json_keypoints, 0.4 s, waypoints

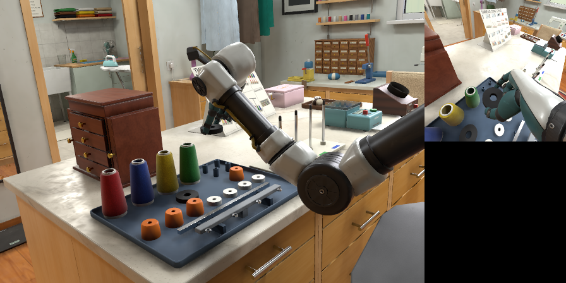R 618 -286 172, 45 11 -88, 23 -97 0, 35, tips 15 12 124, 15 79 125, 6 44 63, -10 41 57, -22 41 51. Base. Camera 65 473 416, 56 -77 -29, -82 -57 -7
{"arm": {"points": [563.3, -299.0, 278.6, 611.4, -259.6, 172.4, 624.1, -312.7, 172.5], "thumb": [15.1, 11.8, 124.3], "index": [15.0, 78.8, 125.2], "middle": [6.3, 44.1, 63.0], "ring": [-10.0, 41.3, 56.8], "little": [-21.6, 40.8, 51.5]}, "base": [0.0, 0.0, 0.000]}

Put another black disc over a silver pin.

{"arm": {"points": [536.6, -372.9, 295.9, 588.0, -344.3, 189.5, 594.7, -383.3, 189.6], "thumb": [15.4, 27.0, 122.3], "index": [16.2, 64.6, 123.3], "middle": [6.3, 44.9, 62.7], "ring": [-10.4, 42.7, 56.1], "little": [-21.6, 41.9, 50.4]}, "base": [0.0, 0.1, 0.000]}
